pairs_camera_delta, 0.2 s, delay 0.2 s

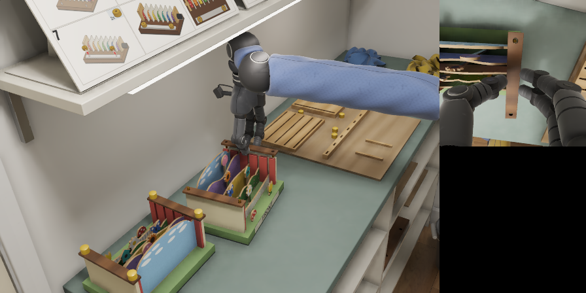R 75 -7 1235, 7 85 53, 46 -50 74, 17, tips 0 -20 176, 15 20 178, -15 20 178. Base. Camera 1595, -7 -85 -52

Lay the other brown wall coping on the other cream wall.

position x=+1 y=+9 z=+5 rotation rx=+0.1 ry=+0.0 rz=+0.0 grip=-15 thumb thumb_x=+0 thumb_y=+9 thumb_z=-3 index index_x=+0 index_y=-7 index_z=-2 middle middle_x=+0 middle_y=-6 middle_z=-2 | base forward=+0 left=+0 turn_left=+0.0
